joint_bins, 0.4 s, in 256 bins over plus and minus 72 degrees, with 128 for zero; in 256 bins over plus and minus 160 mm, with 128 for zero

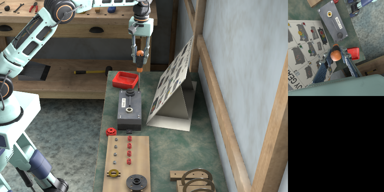R joints -38 41 10 58 -7 82 136, 479 413 242, -1 -1 -100, -100 -1 1, 32. Torso joints 367. Base. Camera 799 -1054 1051, -16 81 -56, 98 22 3

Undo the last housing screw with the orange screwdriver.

129 128 131 130 126 126 113 0 128 128 128 128
